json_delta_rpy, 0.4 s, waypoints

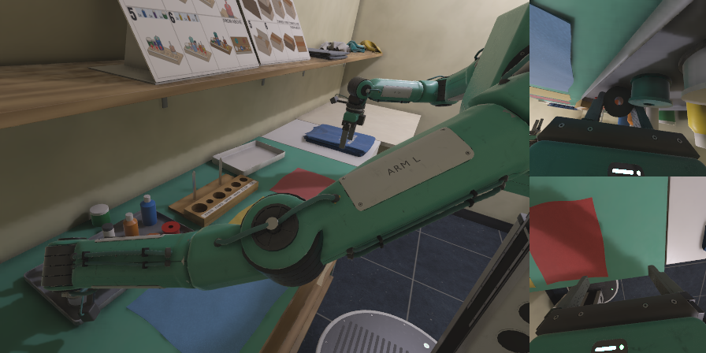R 446 -366 163, 0 0 -100, 0 -100 0, 110. L 710 437 27, 26 -71 -65, 94 35 -1, 46. Base. Camera 237 743 546, 39 -79 -48, -86 -49 10

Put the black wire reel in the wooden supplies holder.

{"right": {"position": {"x": 0.0, "y": 0.3, "z": 0.1}}, "left": {"position": {"x": -0.5, "y": -0.6, "z": 6.9}, "grip": 0.33}, "base": {"forward": 0.0, "left": -0.1, "turn_left": 0.0}}
